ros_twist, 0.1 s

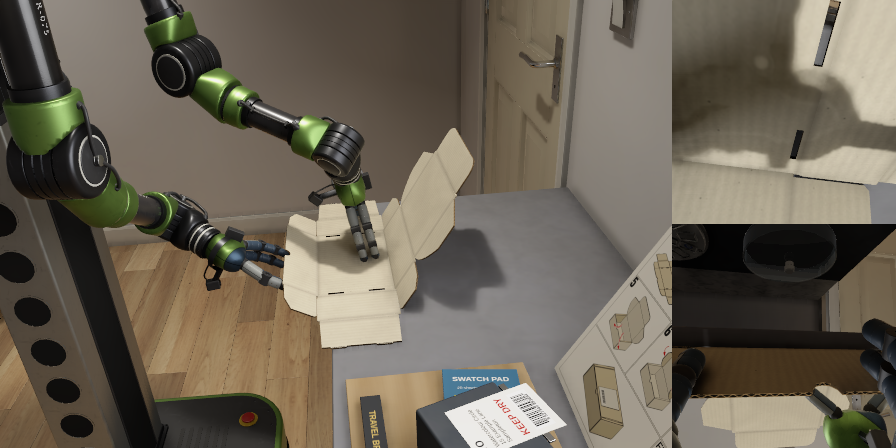R 320 -35 791, 83 13 -54, -21 97 -8, 112, tips 0 -67 146, 12 62 147, -12 63 147. L 476 92 783, 18 0 -98, -7 100 -1, 126, tips 0 95 132, 12 -95 133, -12 -92 135. Base. Camera 454 -1041 1423, -3 88 -47, 100 -2 -9

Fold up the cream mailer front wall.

right_twist: {linear: {x: 0.044, y: 0.002, z: 0.068}, angular: {x: 0.09, y: 0.22, z: -0.12}}
right_gripper: {position: 0.093}
right_thumb: {thumb_x: 0.000, thumb_y: 0.040, thumb_z: 0.001}
right_index: {index_x: 0.000, index_y: -0.039, index_z: 0.000}
right_middle: {middle_x: 0.000, middle_y: -0.043, middle_z: -0.001}
left_twist: {linear: {x: 0.000, y: 0.000, z: 0.000}, angular: {x: 0.00, y: 0.00, z: 0.00}}
left_gripper: {position: 0.126}
left_thumb: {thumb_x: 0.000, thumb_y: 0.000, thumb_z: 0.000}
left_index: {index_x: 0.000, index_y: 0.000, index_z: 0.000}
left_middle: {middle_x: 0.000, middle_y: 0.000, middle_z: 0.000}
cmd_vel: {linear: {x: 0.000, y: 0.000}, angular: {z: 0.00}}
